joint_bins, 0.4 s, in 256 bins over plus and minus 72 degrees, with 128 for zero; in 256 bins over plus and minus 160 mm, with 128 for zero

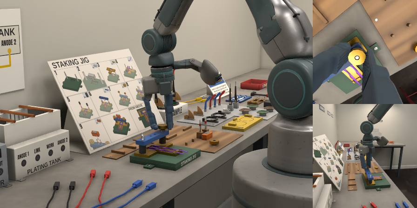R joints -4 30 112 -6 42 -145, 522 16 77, -4 -8 -100, -44 -90 9, 27. Torso joints 139. Base. Camera -689 866 454, 81 -55 -21, -56 -83 -1

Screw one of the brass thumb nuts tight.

129 129 127 134 132 178 45 128 128 128 128
